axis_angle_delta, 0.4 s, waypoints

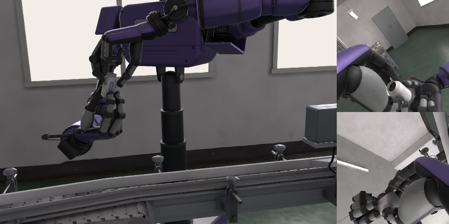R 658 158 1182, -16 30 94, 11 95 -29, 37, tips 24 50 218, 43 113 219, 10 115 220, -18 75 98, -39 74 89. L 649 179 1242, 16 -30 -94, -55 77 -34, 41, tips 26 -48 217, 41 -117 219, 11 -114 220, -17 -72 103, -38 -71 93. Camera 1556 1073 1391, -79 -57 -22, -57 82 -3

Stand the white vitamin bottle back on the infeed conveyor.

right position: 0.0 0.0 0.0; rotation: 0.49 0.34 -0.80 0.1; gripper: 2.6; thumb: 0.0 -0.1 0.0; index: 0.0 0.1 0.0; middle: 0.0 0.1 0.0; ring: 0.0 0.1 0.0; little: 0.0 0.0 0.1
left position: 0.0 0.0 0.0; rotation: 0.61 0.18 0.77 0.1; gripper: 2.6; thumb: 0.1 -1.2 -0.3; index: 0.0 0.6 -0.1; middle: 0.0 0.9 -0.3; ring: -0.1 -0.2 -0.5; little: 0.0 -0.1 -0.4
